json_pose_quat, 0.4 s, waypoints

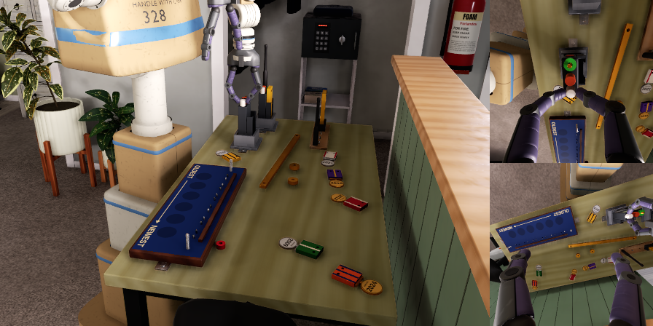R 341 -109 333, 0 0 -100, 0 100 0, 126, tips 0 -74 146, 0 74 147. L 281 91 151, -1 0 -100, 95 31 -1, 13, tips 0 14 145, 0 -16 146. Base. Camera 920 -1023 533, -45 79 -42, 87 50 1
{"right": {"position": [0.341, -0.109, 0.333], "rotation": [0.000, 0.000, 1.000, -0.001], "gripper": 0.126, "thumb": [0.000, -0.074, 0.146], "index": [0.000, 0.074, 0.147]}, "left": {"position": [0.281, 0.091, 0.151], "rotation": [0.001, -0.586, -0.811, 0.003], "gripper": 0.013, "thumb": [0.000, 0.014, 0.145], "index": [0.000, -0.016, 0.146]}, "base": [0.000, 0.000, 0.000]}

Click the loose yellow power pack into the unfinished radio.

{"left": {"position": [0.282, 0.093, 0.162], "rotation": [0.001, -0.577, -0.817, 0.003], "gripper": 0.065, "thumb": [0.000, 0.040, 0.146], "index": [0.000, -0.041, 0.146]}}
